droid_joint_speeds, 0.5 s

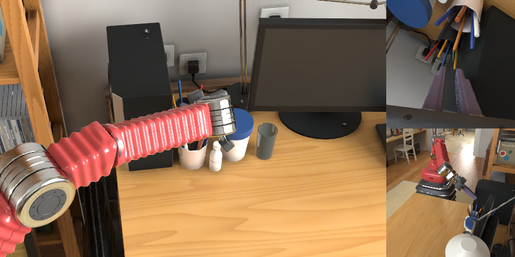R joints 60 51 57 53 61 -105, 587 -614 981, 76 8 -65, -27 94 -20, 18. Camera -425 -444 2023, 66 -12 -74, -15 -99 2

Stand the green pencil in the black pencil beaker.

[0.06, -0.09, 0.05, -0.02, 0.07, 0.00, 0.69]
